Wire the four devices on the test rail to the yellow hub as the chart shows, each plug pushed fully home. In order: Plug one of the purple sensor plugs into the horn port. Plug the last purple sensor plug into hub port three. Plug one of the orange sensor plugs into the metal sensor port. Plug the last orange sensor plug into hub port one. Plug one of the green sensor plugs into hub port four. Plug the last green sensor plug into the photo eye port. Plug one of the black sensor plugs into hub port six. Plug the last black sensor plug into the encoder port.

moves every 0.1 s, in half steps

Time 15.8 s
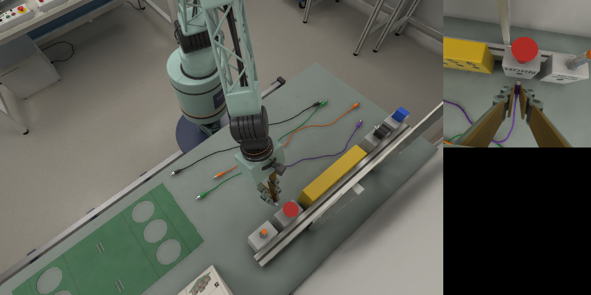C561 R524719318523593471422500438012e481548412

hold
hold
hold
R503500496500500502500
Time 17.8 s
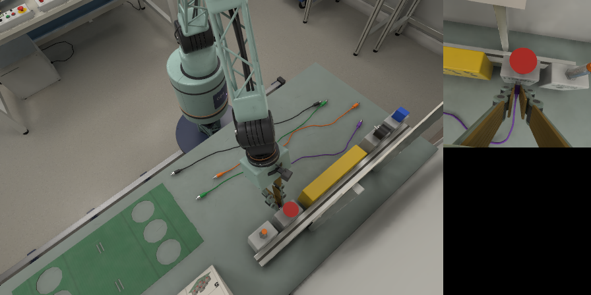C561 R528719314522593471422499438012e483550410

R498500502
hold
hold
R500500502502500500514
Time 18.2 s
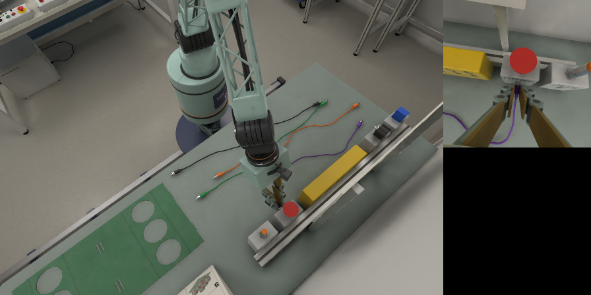C561 R528719314522593471421499438012e483550410

hold
R498500502500500500500
hold
hold
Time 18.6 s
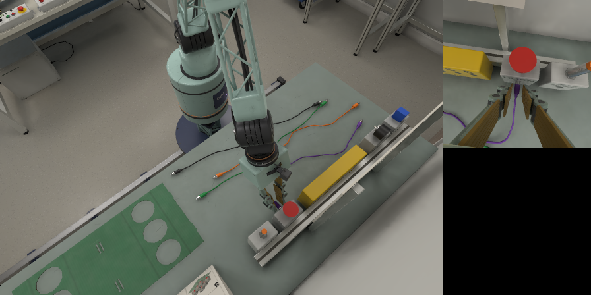C561 R527719314522593471421500438027e483550410

hold
R497496506
R490486513
R478470527
R468454542500496500500
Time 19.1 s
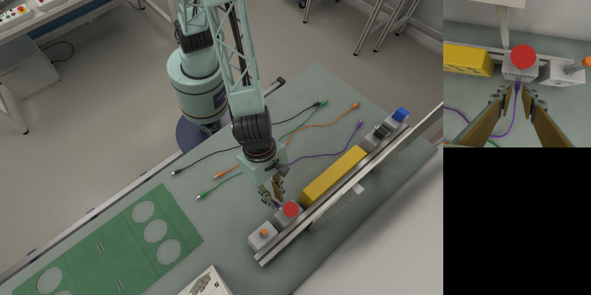C561 R525716317522593471421500438027e481547414

R484452558500488500500
R521464568502476500500
R551482572502468502500
R565492570502462502500
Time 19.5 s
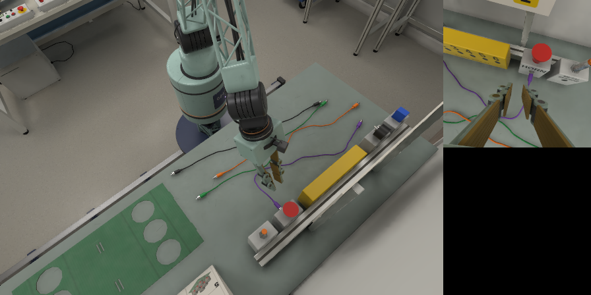C561 R527708331526593474432498427027e478540426

R571496568504460501500
R574498563504462499500
R576498563504460499500
R578500561502460498500
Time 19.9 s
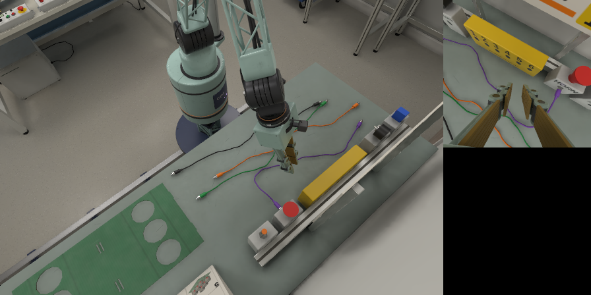C561 R543707345531594482455498410027e483539431

R579502559503460496500
R578502561505460497500
R579502559505460497500
R579504559502460498500
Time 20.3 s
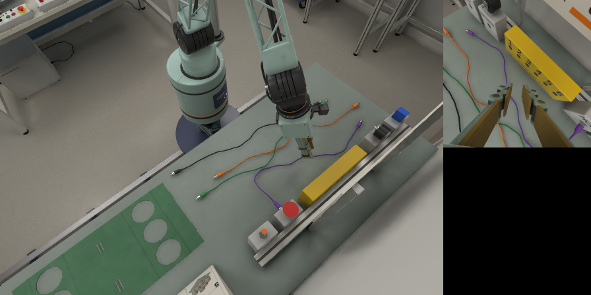C561 R560707358534594492483498401027e490540432

R579506559502460498500
R581504560503462496500
R579506557505462497500
R579506557505460497500
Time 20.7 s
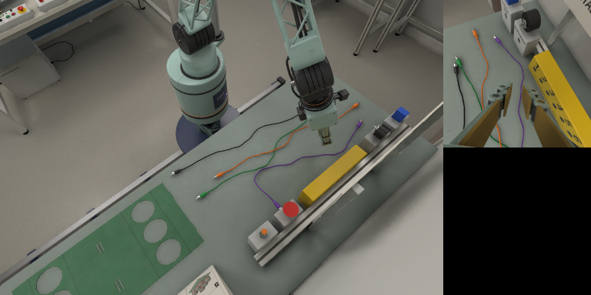C561 R576708371534594502512498401027e499542433

R581510554503460496500
R581510556503460496500
R581512554503462496500
R584514552503462496500
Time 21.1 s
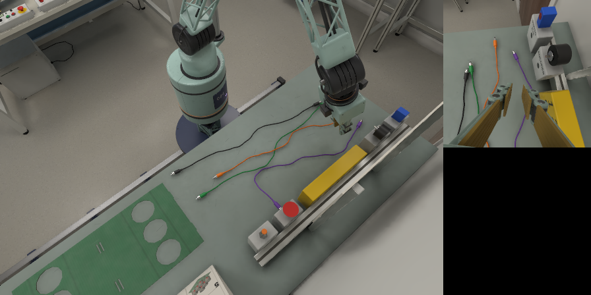C561 R594710382531594513540499408027e510547432

R584516550503462496500
R584520546503462496500
R579520541502462498500
R570520534503462496500
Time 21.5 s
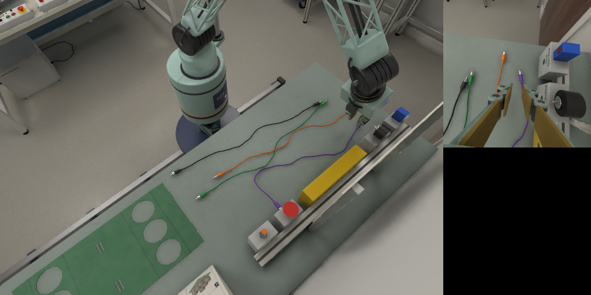C561 R611714392526594522564500423027e524554431

R555518524503464496500
R539514513503472496500
R521508507503482496500
R508506503
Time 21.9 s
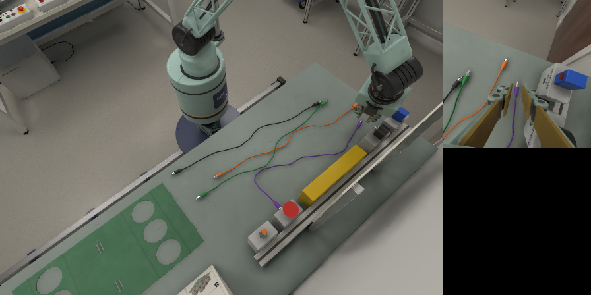C561 R620717396521594528579501439027e533560428

R502500500
hold
hold
R500514502
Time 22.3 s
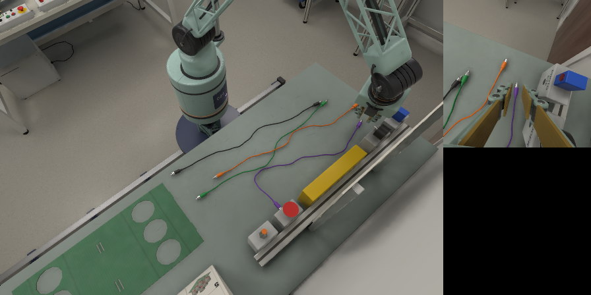C561 R620717396522593528580500439027e533560428

R498526502498500498500
R498536502
R498536502498498498500
R502538498
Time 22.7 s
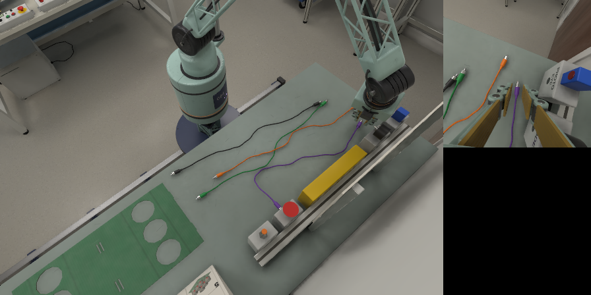C561 R620724396523593528580498440027e535562426

R500536500498500498500
R500528500496500497500
R500520500
R500510500
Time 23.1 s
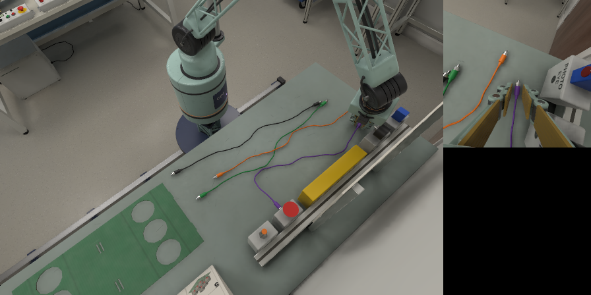C561 R620730396524593526580497440027e537565424

hold
hold
hold
R500502500500500500473
hold
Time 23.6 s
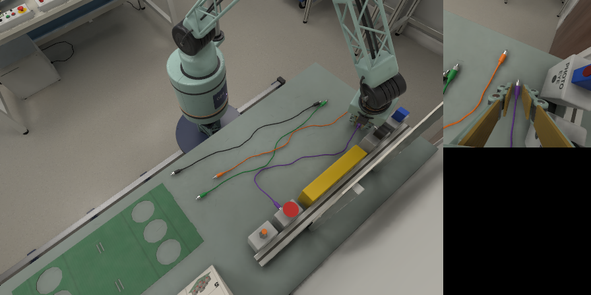C561 R620730396524594526580497440026e537565424

hold
hold
hold
hold
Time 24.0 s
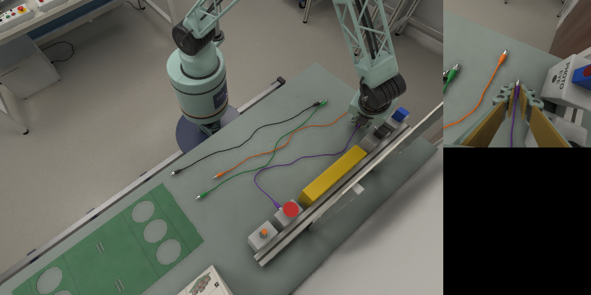C561 R620731396524594526580497440012e538565424

R500492500
R500480500
R498464498500506500500
R497456495500516500500
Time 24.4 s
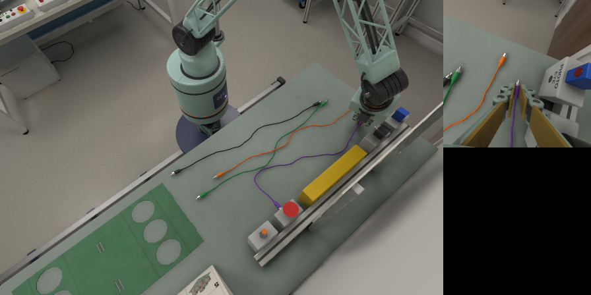C561 R620725396525594525578496437012e535563426

R489452492500524500500
R480458487500532500500
R472464482502534500500
R467470477502536500500
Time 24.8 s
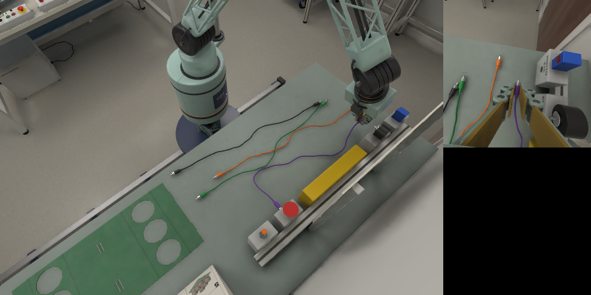C561 R615716393531593519561496421012e527555430

R463476475502536500500
R461480474500534502500
R459486472500534502500
R459490472500536502500
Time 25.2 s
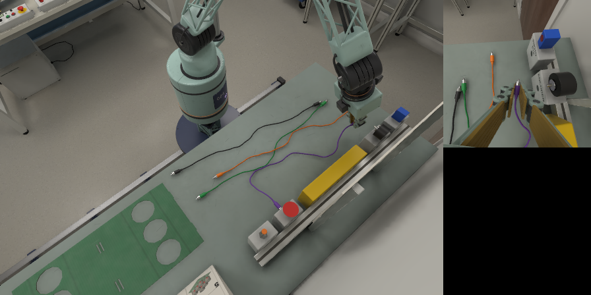C561 R606713387535593511537497407012e518549433

R459492472500536502500
R459494472500536502500
R457494472500536502500
R457496472500536502500
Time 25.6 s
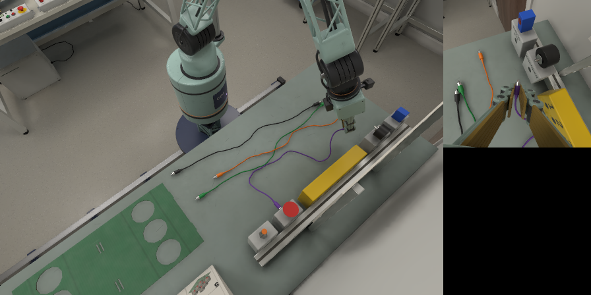C561 R597711381537593502510498401012e511546435

R457498472499536504500
R457500472499536504500
R459502472499536504500
R460500470500536502500
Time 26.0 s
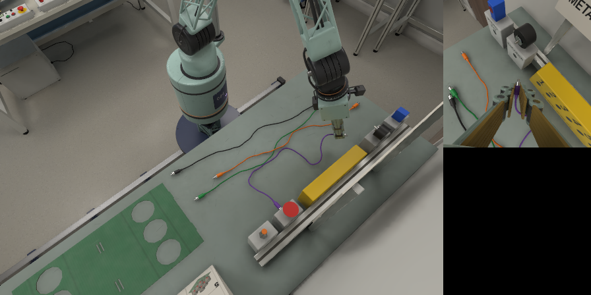C561 R588711374536593493482499402012e506543437

R458502470500536502500
R458504470500536502500
R460506470500536502500
R462506468499536504500
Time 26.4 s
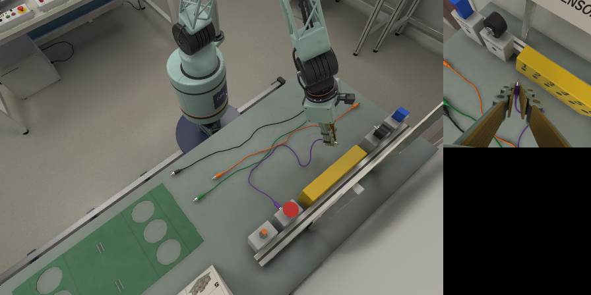C561 R579711368533593484456500410012e502542437

R464510465499536504500
R465514463499536504500
R471518464498536502500
R478522467498534502500
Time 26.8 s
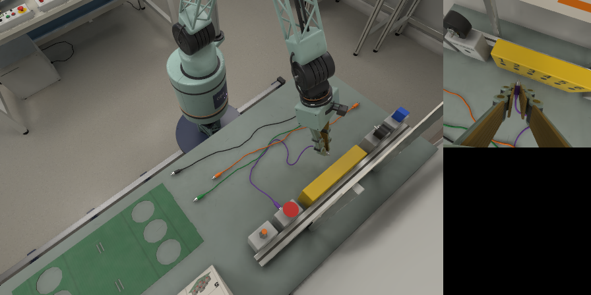C561 R572714360527593477434501425012e502542435

R488524468497532504500
R498522473499526504500
R504516482500520502500
R503510490
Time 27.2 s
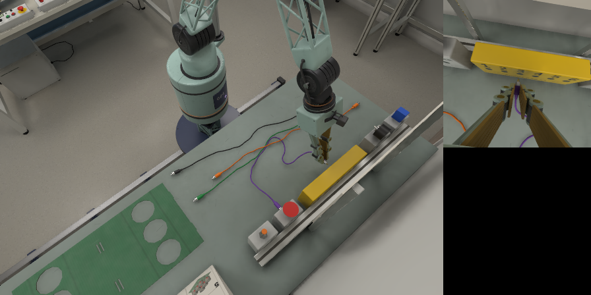C561 R572719355521594473422500438012e506545432

R500502498498504500500
hold
hold
hold
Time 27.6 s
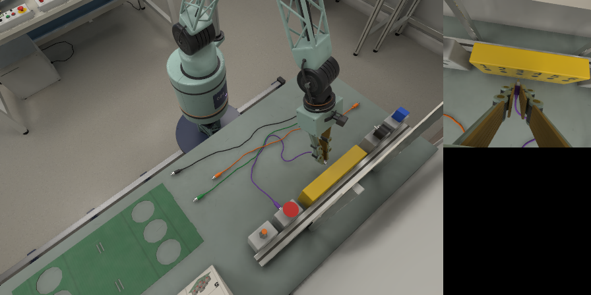C561 R572718355522594472421500438012e507545432

hold
R500500498
R503500494
R505500493
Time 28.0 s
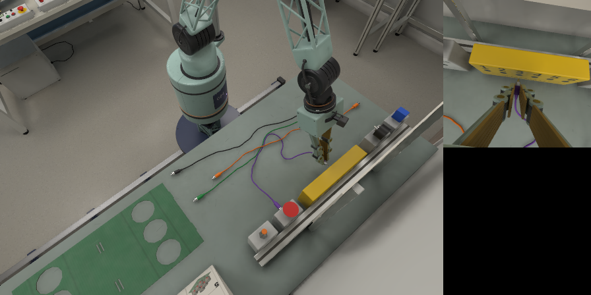C561 R572718354521594472421500438012e507545432

R505500493
R505500493
R505500493
R507500493
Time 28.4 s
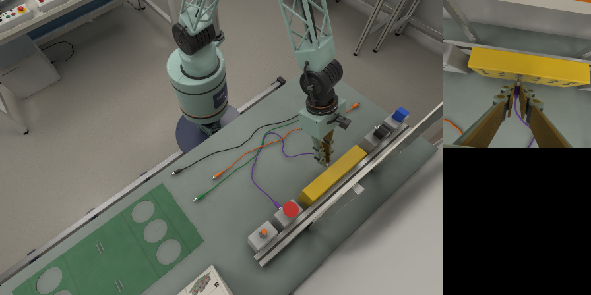C561 R574718353521594472421500438012e507546431

R507500491
R507500491
R508500489498500498500
R510500487
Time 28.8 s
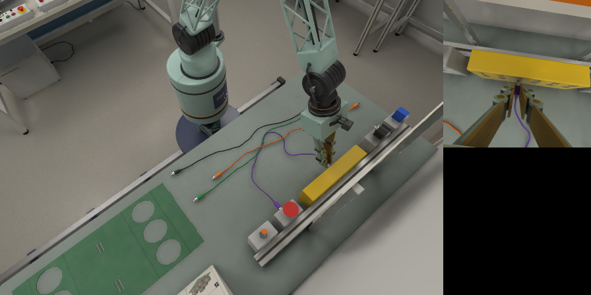C561 R575718352521594473421500438012e508547430

R510500487
R510500487
hold
hold
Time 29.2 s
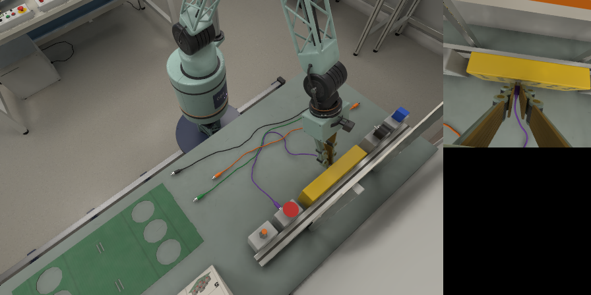C561 R575718351521594473421500438012e509547429

R503500496498500500510
R502500498
R500500500
hold
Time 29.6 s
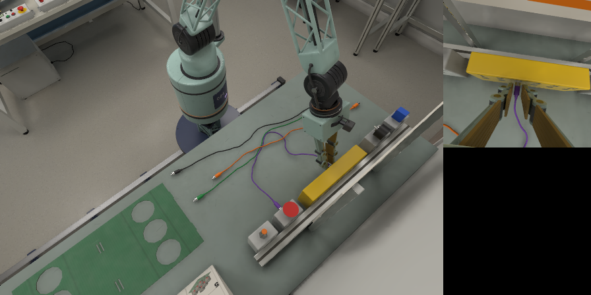C561 R575718350521594472421499438022e509547429

R498500502
R498500502500500498490
hold
R500502500500500500500
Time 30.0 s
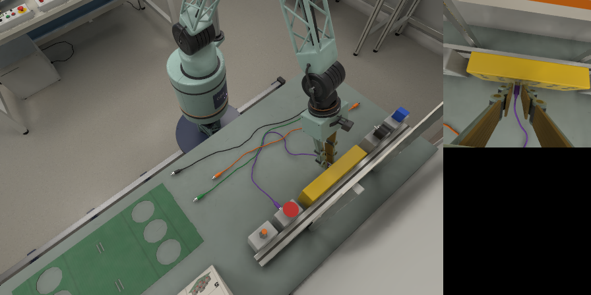C561 R575718351522593472421500438023e508547430

hold
hold
hold
hold
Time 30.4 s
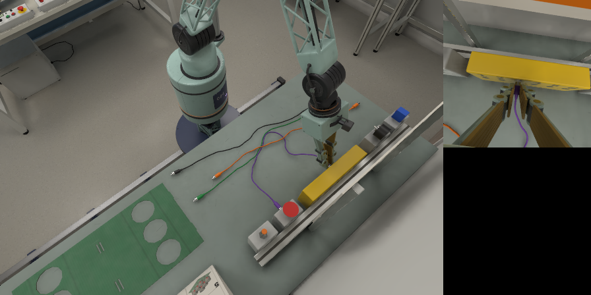C561 R575719351522593472421500438014e508547430

hold
hold
R500500500500500500513
hold
hold
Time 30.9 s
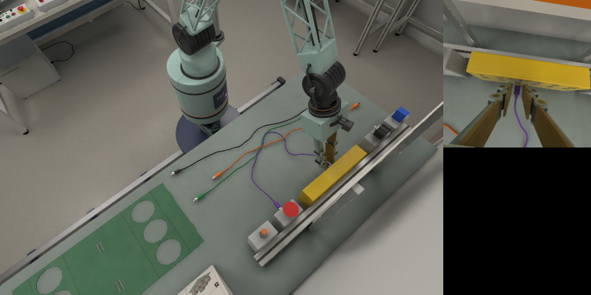C561 R575719351522593472421500438027e508547430

hold
R497492504
R493480509
R484466514500502500500
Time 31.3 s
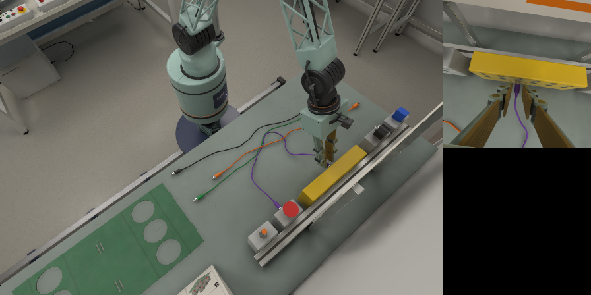C561 R574716352522593472421500438027e507546431

R476456515500504500500
R460456513500510500500
R445470506502522500500
R435484501502532502500
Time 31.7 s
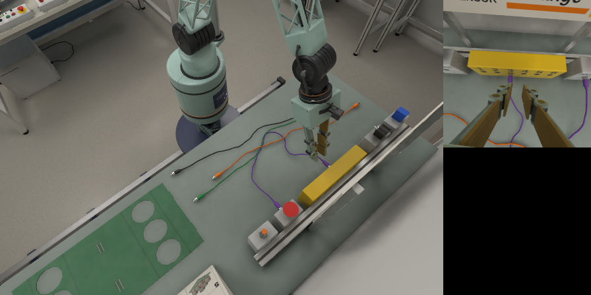C561 R564708354519593470414501448027e499540439

R434490497502536502500
R432494497500536502500
R430498494500538502500
R432500495502538502500
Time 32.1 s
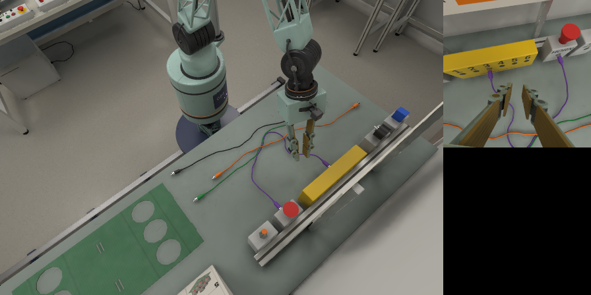C561 R549707354511593466404502473027e493538442

R432502493501538504500
R433502491499538504500
R430502492499538504500
R430504492501538504500
